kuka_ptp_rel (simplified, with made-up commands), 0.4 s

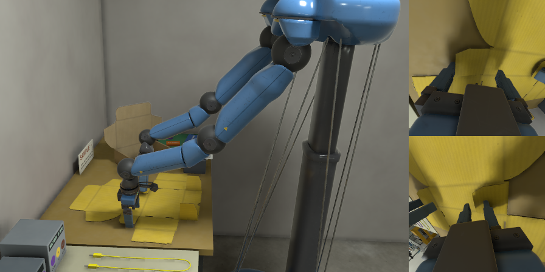R joints -5 35 30 27 -65 -7, 585 -80 28, 0 42 -91, 1 -91 -42, 31. L joints -5 31 40 14 -70 0, 580 123 26, 1 -23 -97, 0 -97 23, 94. Torso joints 789. Base. Camera 265 1312 798, 4 -94 -34, -100 -6 4

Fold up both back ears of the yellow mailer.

R: PTP_REL {A1 -0.04, A2 -0.26, A3 0.60, A4 -0.12, A5 -0.28, A6 0.24}
R: GRIP(32.1)
L: PTP_REL {A1 1.37, A2 -3.34, A3 10.79, A4 5.21, A5 -7.66, A6 -0.56}
L: GRIP(74.0)
SET_base({forward 0.2, left -0.1, turn_left -0.05})
